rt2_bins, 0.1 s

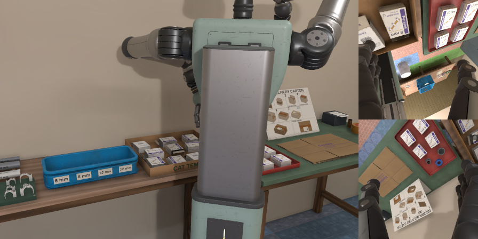R 536 -162 1293, 0 0 -100, 0 100 0, 126, tips 0 -75 145, 23 74 147, 0 74 147, -23 74 147. L 476 132 1003, -14 -49 -86, 43 -81 39, 126, tips 0 76 145, 23 -74 147, 0 -74 147, -23 -74 147. Base. Camera -1098 -35 1488, 93 19 -30, 21 -98 2

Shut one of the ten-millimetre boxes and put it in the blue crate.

0 128 128 128 128 128 128 0 128 128 128 128 128 128 128 128 128 128 128 128 130 130 120 139 127 127 0 128 128 128 128 128 128 128 128 128 128 128 128 128 128 128
